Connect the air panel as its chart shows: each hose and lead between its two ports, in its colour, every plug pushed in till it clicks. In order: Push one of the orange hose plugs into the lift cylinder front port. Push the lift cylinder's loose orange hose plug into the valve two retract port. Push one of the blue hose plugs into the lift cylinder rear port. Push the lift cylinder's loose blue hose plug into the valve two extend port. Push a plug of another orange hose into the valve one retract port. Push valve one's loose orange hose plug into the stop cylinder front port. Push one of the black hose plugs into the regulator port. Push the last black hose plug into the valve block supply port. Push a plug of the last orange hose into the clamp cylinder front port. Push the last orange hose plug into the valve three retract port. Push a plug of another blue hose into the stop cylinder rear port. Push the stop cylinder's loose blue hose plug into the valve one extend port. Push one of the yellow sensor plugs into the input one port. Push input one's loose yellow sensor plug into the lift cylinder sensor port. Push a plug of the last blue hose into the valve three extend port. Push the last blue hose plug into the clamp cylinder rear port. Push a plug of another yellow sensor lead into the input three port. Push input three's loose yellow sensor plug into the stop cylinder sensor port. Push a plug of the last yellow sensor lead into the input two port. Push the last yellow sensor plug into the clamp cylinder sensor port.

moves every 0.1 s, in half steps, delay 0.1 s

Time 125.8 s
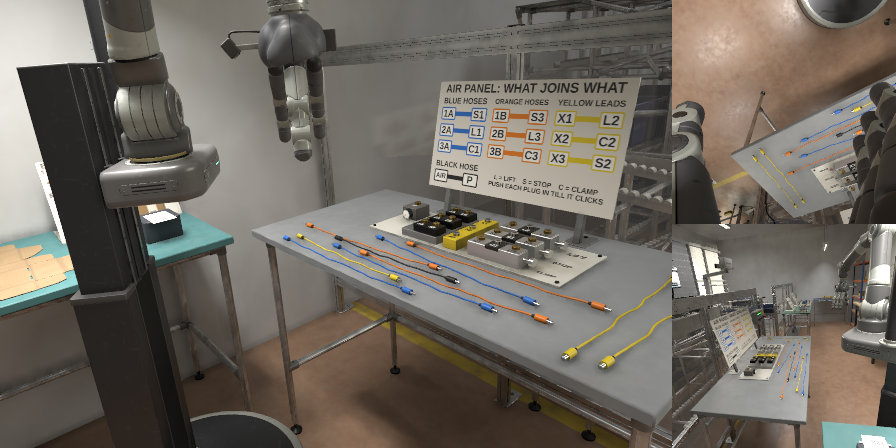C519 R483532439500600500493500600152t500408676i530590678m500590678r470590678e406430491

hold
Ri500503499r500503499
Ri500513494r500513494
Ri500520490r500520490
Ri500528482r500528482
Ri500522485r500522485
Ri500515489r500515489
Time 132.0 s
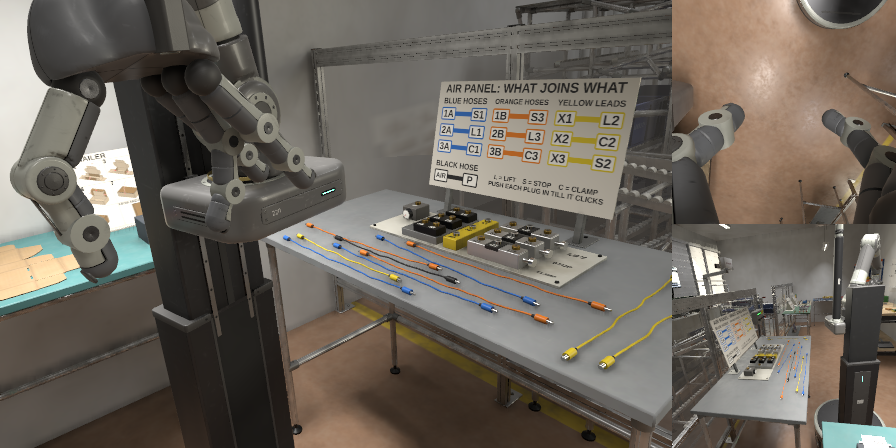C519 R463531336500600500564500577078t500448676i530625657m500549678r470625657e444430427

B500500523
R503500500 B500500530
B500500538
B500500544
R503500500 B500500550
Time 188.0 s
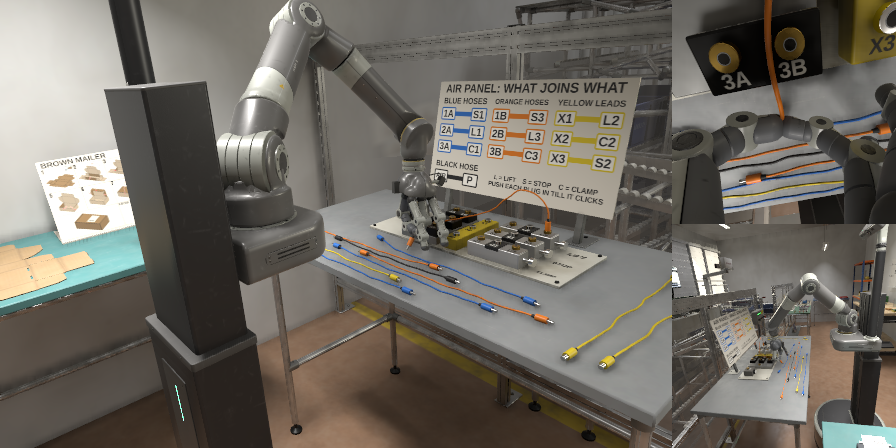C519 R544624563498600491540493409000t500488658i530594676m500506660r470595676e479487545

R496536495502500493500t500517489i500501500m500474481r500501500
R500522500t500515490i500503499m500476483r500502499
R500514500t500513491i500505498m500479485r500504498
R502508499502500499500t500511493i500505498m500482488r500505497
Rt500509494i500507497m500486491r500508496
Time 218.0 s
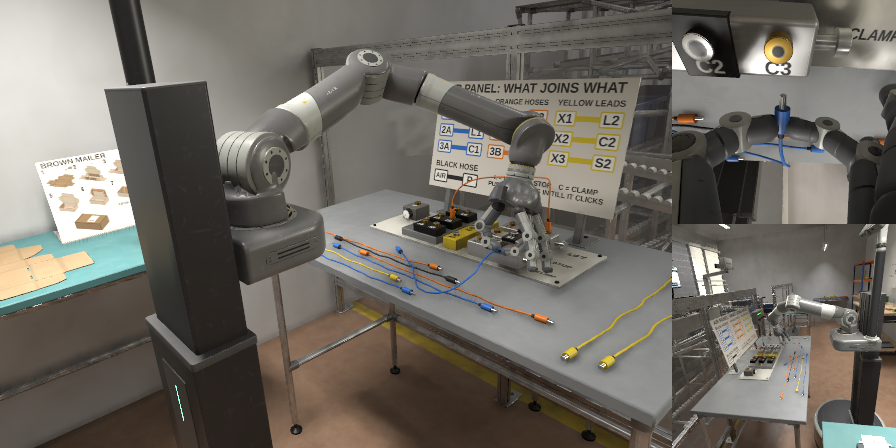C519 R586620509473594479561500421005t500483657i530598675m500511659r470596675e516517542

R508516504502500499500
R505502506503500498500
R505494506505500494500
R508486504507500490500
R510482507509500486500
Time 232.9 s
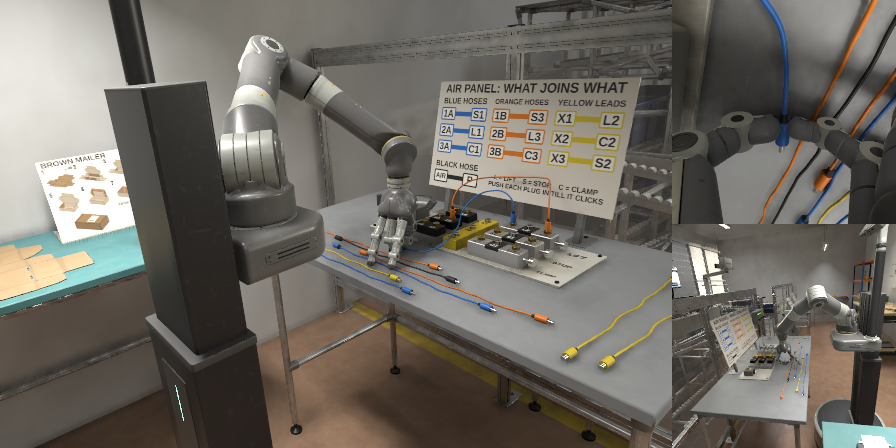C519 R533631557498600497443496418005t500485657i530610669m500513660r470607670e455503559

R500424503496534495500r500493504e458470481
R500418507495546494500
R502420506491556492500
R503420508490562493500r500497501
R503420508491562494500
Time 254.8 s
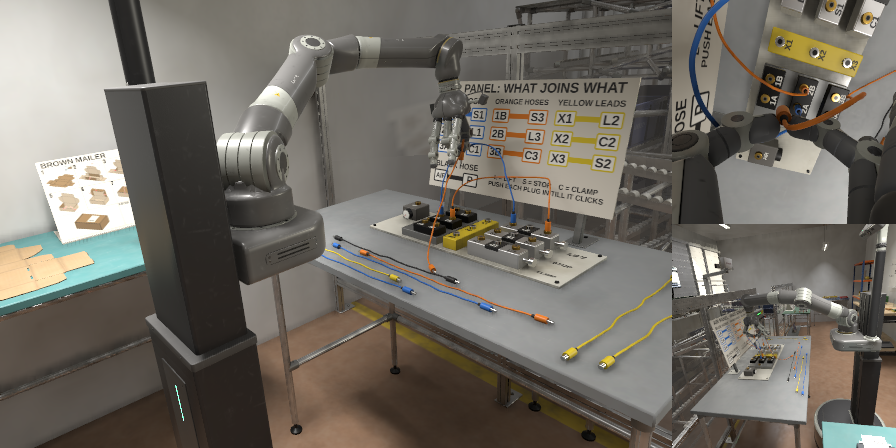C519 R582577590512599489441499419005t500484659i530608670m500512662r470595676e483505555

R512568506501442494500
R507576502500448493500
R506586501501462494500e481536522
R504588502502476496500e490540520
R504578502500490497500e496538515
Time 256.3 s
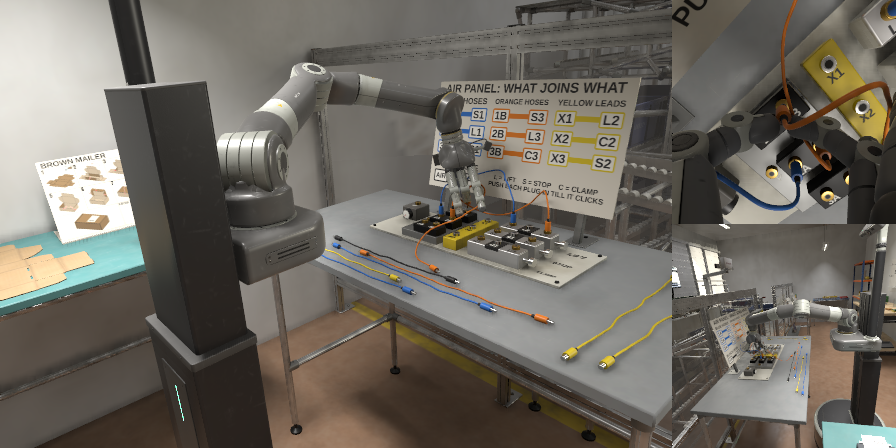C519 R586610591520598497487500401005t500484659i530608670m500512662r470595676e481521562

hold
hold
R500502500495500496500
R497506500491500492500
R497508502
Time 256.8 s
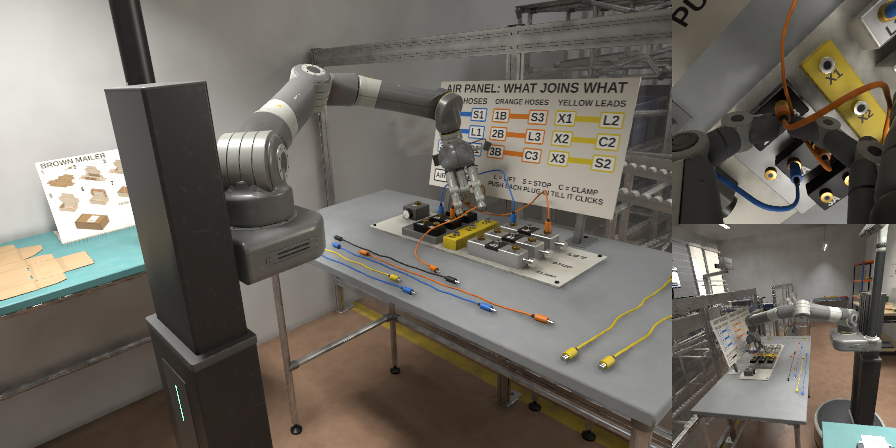C519 R586611591522597495487498401005t500484659i530608670m500512662r470595676e480521563

R498510501
R502512499
R502512499
R498508501
hold
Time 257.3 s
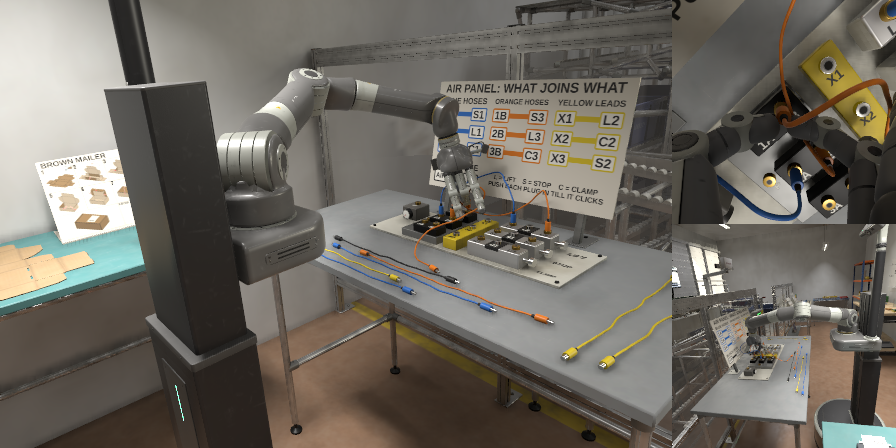C519 R586613591524597493487496401005t500484659i530608670m500512662r470595676e479524564

hold
R500512500
R500518500
R498522501498500501500
R498522501
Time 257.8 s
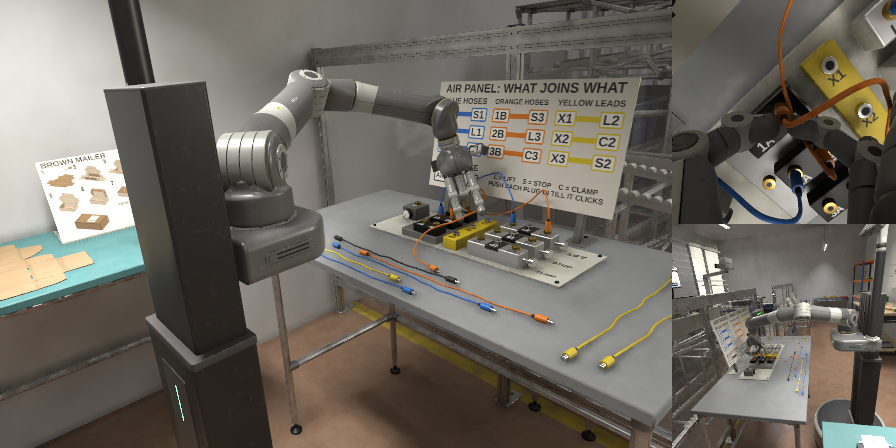C519 R586614591524597493487496401005t500484659i530608670m500513662r470595676e479524564

R500526500
R500528500
R500524500
R500518500
R500510500
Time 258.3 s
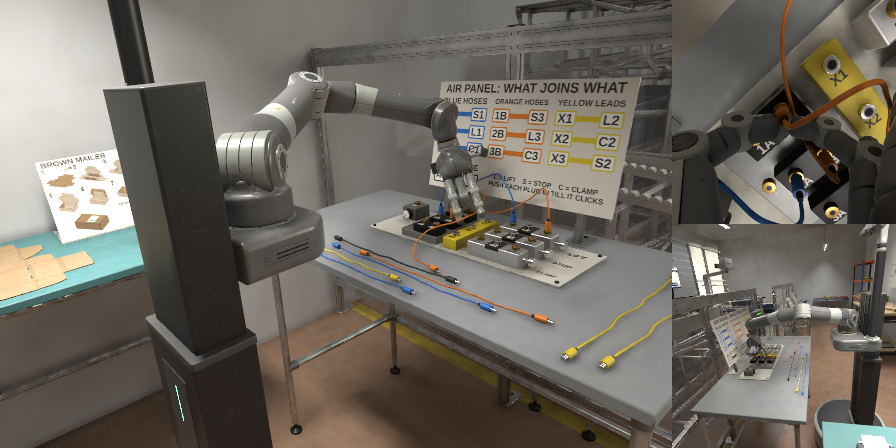C519 R586616591525597493487496401005t500484658i530608670m500513662r470595676e479526564

R502500499
R500500500
R500500500
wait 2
R500498500t500519488i500501499m500470478r500503499
R500496500t500509494i500507494m500484488r500513493
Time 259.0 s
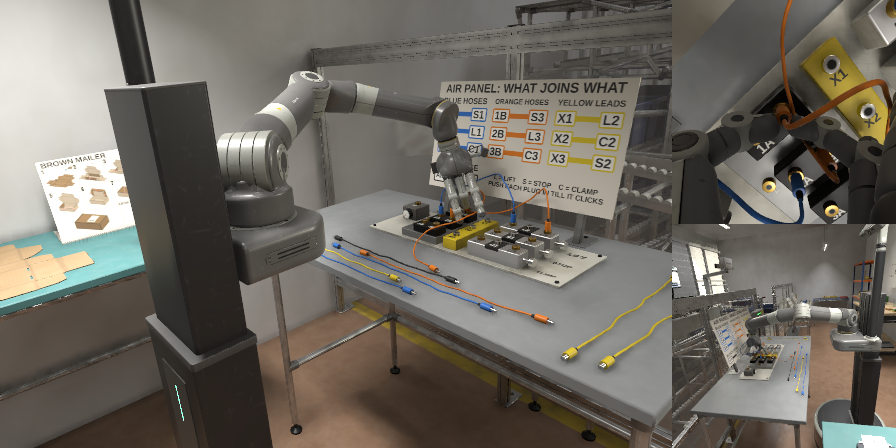C519 R586616591524597493487496401005t500484659i530608670m500513662r470595676e479525564

Rt500498499i500509494m500501496r500524486
R500494500t500493500i500512491m500508498r500521487
Rt500493500i500512491m500509498r500516489
R500498500t500494499m500509500r500510492
Rt500498499
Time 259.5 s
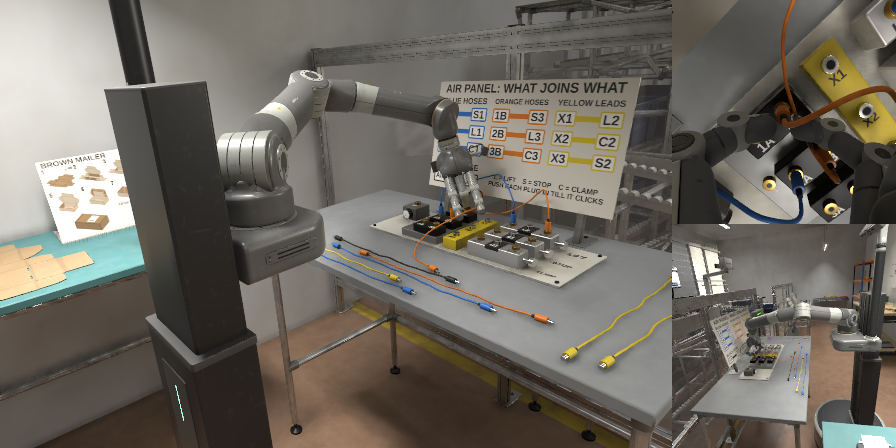C519 R586615591524597493487496401015t500480659i530621661m500518660r470618662e479525564

Ri500502498
Rm500500501
Rm500498500
Ri500503497
hold
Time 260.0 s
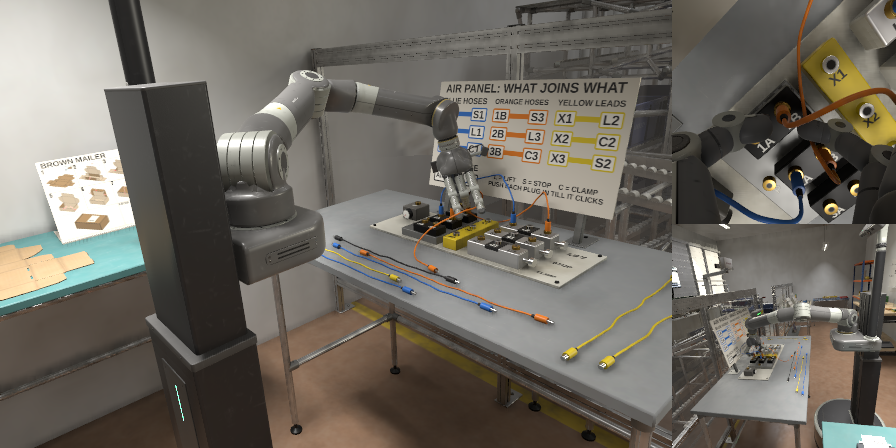C519 R586615591524597493487496401021t500477657i530622659m500522660r470624657e479525564

Rm500499500
Rt500499500m500501500
R497492500t500496500m500504500
R492482499
R485462494
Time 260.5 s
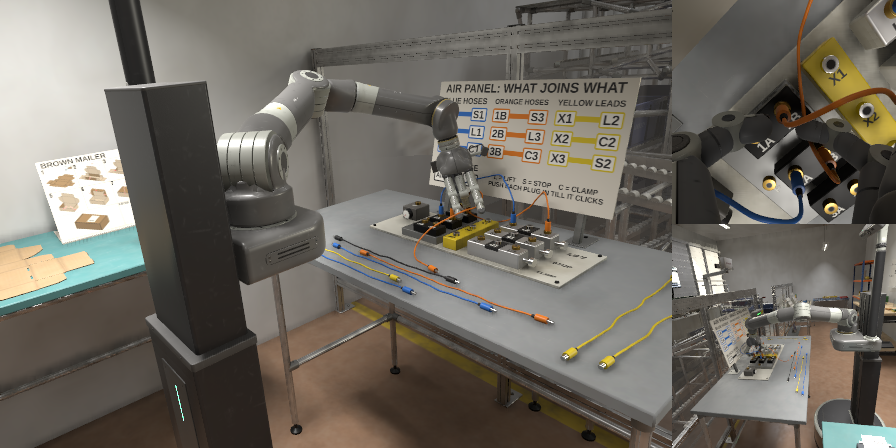C519 R586614591524597493487496401021t500477658i530623659m500521660r470624657e479524564

R481442484
R480428470
R482422456
R485422449498502501500
R487420445500506503500
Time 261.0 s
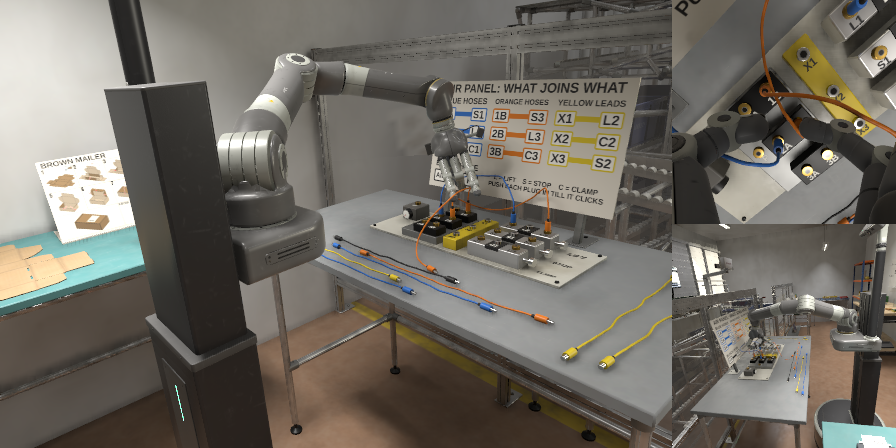C519 R581598585524597493487496401027t500474658i530622659m500524660r470624657e471513562

R486420451501512504500
R484422455499520506500e490460480
R477436452500524507500e487466482
R467458442502526509500
R459476428502528509500
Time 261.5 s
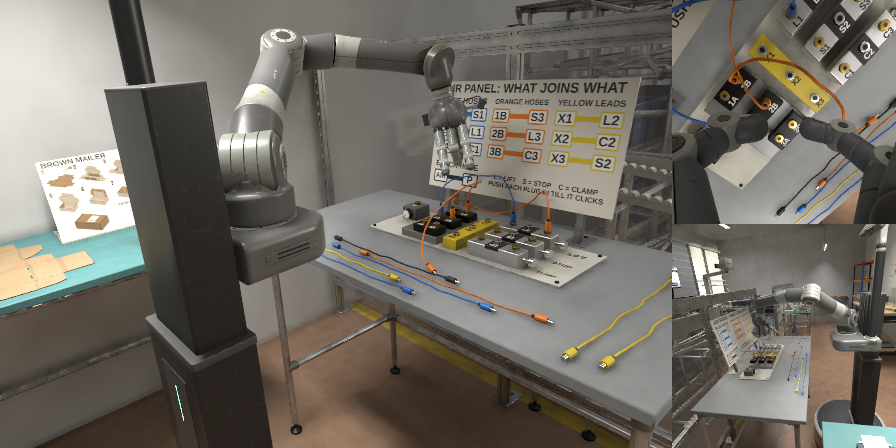C519 R576578572520598492474497404027t500474658i530622659m500524660r470625657e466499556

R452492419500528507500
R449500415502528506500
R448500414503526508500
R452508416503526508500
R458520424503528508500
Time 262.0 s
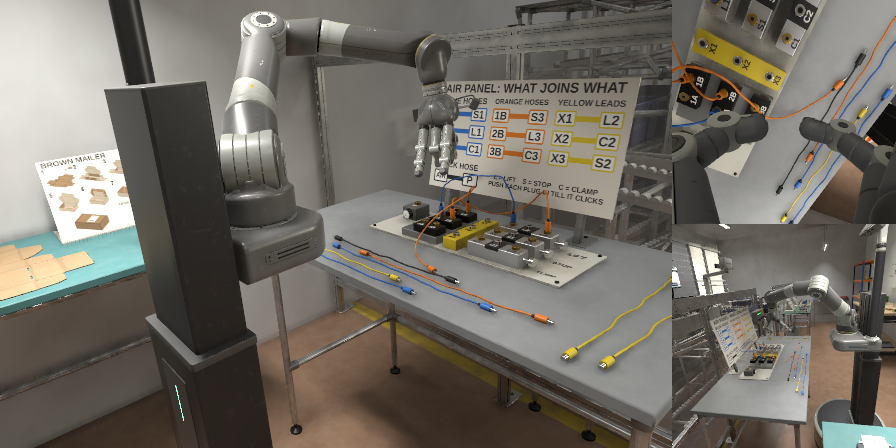C519 R562574550511599491450498413027t500473658i530622659m500524660r470625657e457490550

R465540439502528506500
R471562452502526506500e505516514
R479580461503526508500e517526520
R483590468505528506500e527528520
R484594469505528504500
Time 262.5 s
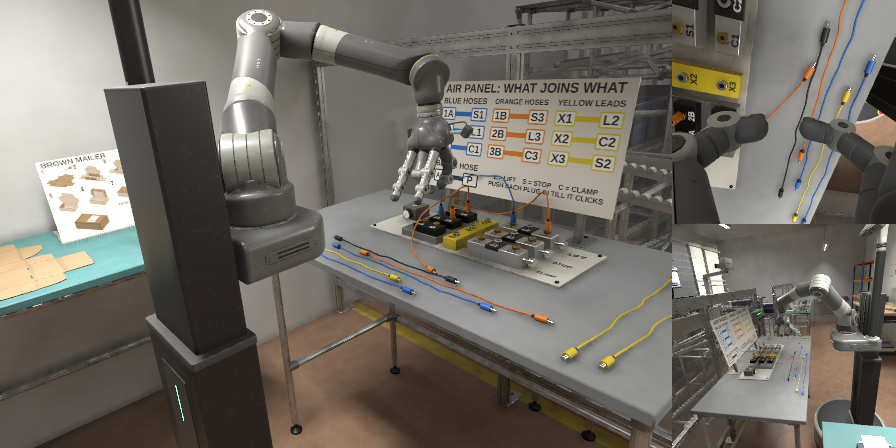C519 R553588534503600494429498429027t500474658i530622659m500524660r470625657e457490551

R483594470505526504500
R484590472505522504500
R486582475504520502500
R488562481503514500500
R490540487503508500500e514520509
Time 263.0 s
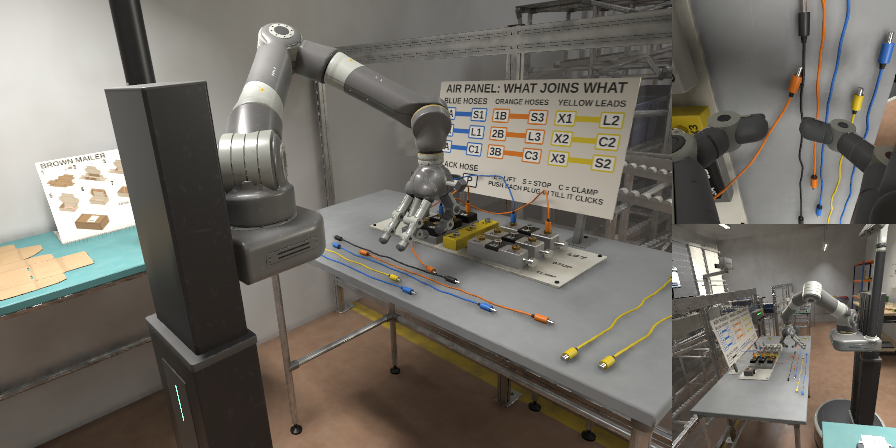C519 R548614526499600498415498448027t500474658i530622659m500524660r470625657e466498555

R494522492
hold
hold
hold
hold
R499514498500514500500t500507500i500502498m500495500
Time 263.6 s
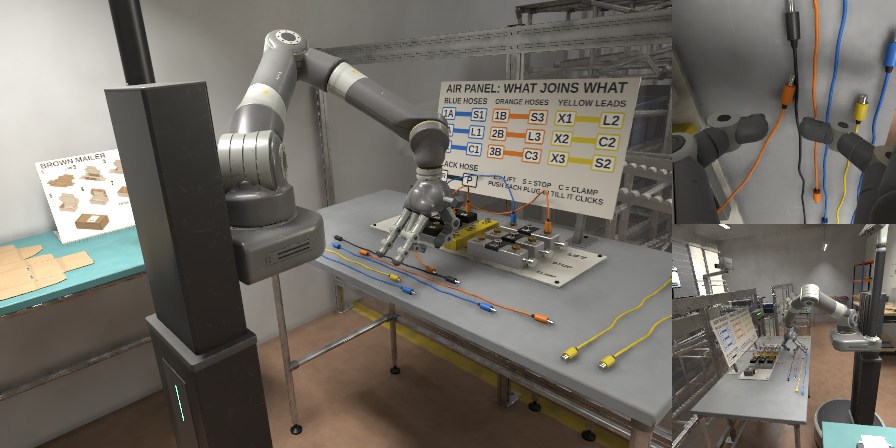C519 R547619525498600499413498451027t500474658i530622659m500524660r470625657e468501557

R496532495500526500500
R496546495500526500500
R498552497500518500500t500500499m500498499
R499542498500510500500t500505497i500501499m500490495r500497502
R502526499t500499499i500503497m500498499r500499500
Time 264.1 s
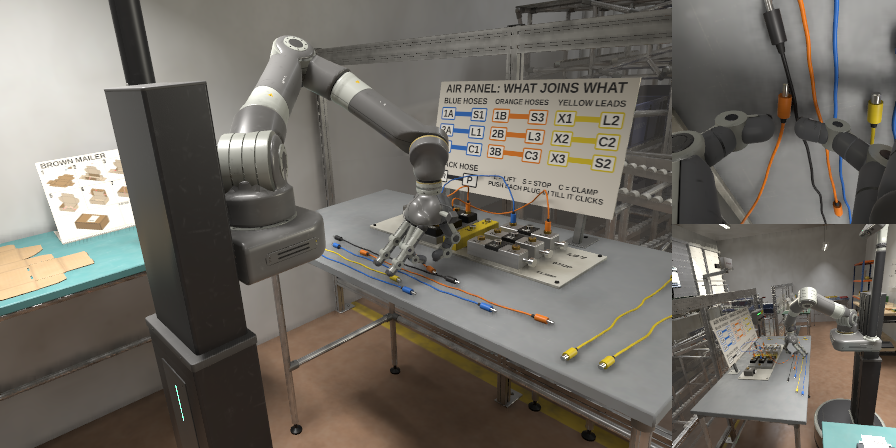C519 R546629524498600499406498467017t500480658i530621660m500520660r470625657e472506558

R510512503t500504498i500501499m500491496r500498502
R516502505t500499502i500504496m500503503r500503498
R518500507t500502500i500503498m500497500r500499501
R516500505t500499502i500505496m500505504r500501499
R510504503r500502498
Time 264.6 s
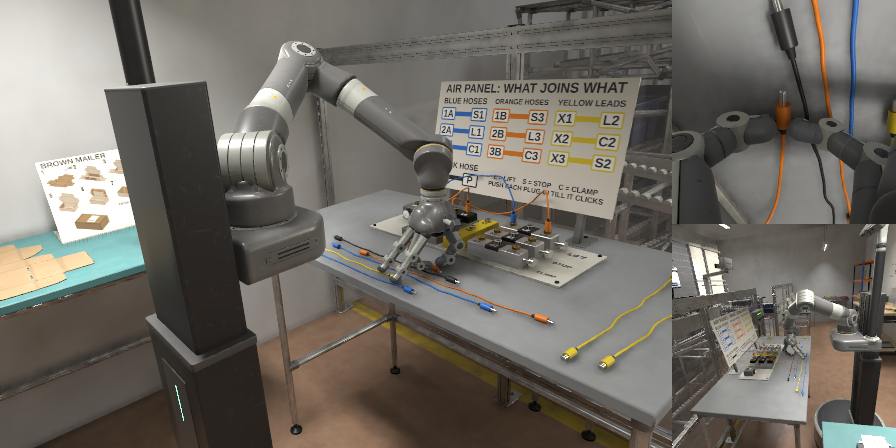C519 R549632525498600500405498468010t500481657i530620661m500514658r470624658e476508559

R501508502
R497508500m500501500
Ri500502498
Rr500504496
hold
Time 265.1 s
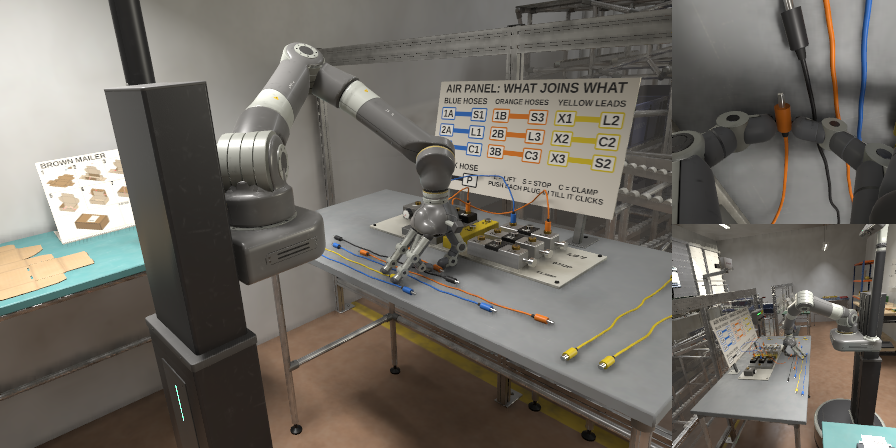C519 R550634525498600500405498468013t500481658i530623658m500517660r470623659e477509559

Rr500504496
Rt500504500i500502498m500496500r500502497
Rt500505500m500495500r500502498
Rr500501499
Rt500503498i500502498m500494497
